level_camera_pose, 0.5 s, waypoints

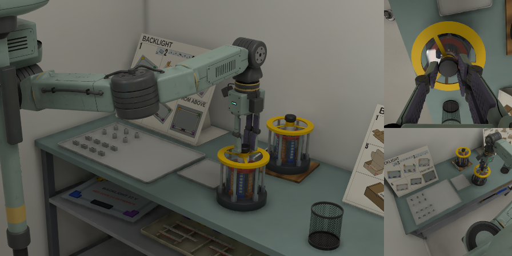R 149 661 1543, 0 100 -1, 78 1 63, 32. Camera 827, 1 37 93, 100 -2 0
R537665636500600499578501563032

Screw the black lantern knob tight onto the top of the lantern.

R537665636500600499579501561048
